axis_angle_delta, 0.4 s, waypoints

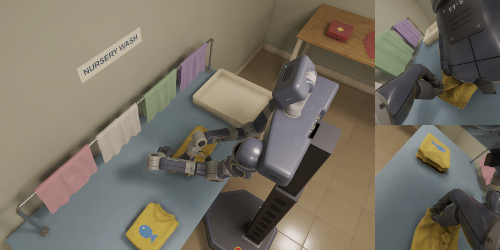R 373 180 876, -3 -11 -99, 27 96 -12, 0, tips 15 36 125, 25 49 125, 6 51 126, -10 43 56, -22 42 51. L 499 176 877, 4 -13 -99, -25 96 -14, 0, tips 13 -40 125, 24 -46 124, 4 -51 126, -10 -43 56, -22 -42 51. Base. Camera -16 781 2218, 34 -51 -79, -82 -58 3

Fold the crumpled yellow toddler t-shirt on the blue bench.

right position: 0.1 -3.9 4.4; rotation: 0.96 -0.25 -0.14 3.5; thumb: 0.2 2.2 -0.8; index: -0.4 -1.1 -0.4; middle: -0.1 -0.9 -0.5; ring: 0.0 0.0 0.0; little: 0.0 0.0 0.0
left position: 0.1 -3.9 4.4; rotation: 0.91 0.42 0.02 3.0; thumb: 0.4 -2.3 -0.8; index: -0.3 0.8 -0.3; middle: 0.1 1.0 -0.5; ring: 0.0 0.0 0.0; little: 0.1 0.1 0.1
base: 0.0 0.0 0.0
